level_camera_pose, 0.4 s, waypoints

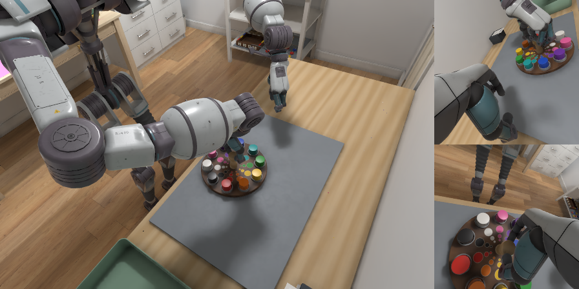R -1 768 588, 14 95 -28, -45 31 84, 14, tips 23 33 133, 26 82 134, 9 54 82. L 173 728 816, 0 100 0, -10 0 99, 28, tips 24 -25 133, 25 -91 135, 9 -55 92. Base. Camera 846, -6 76 65, 100 8 0
R500692397514595472455531584014t500500500i500500500m500500500 L543682454500600500490500599028t500500500i500500500m500500500 B500500500

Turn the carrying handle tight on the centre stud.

R499692396490595471533530589000t502513495i502487495m500502497
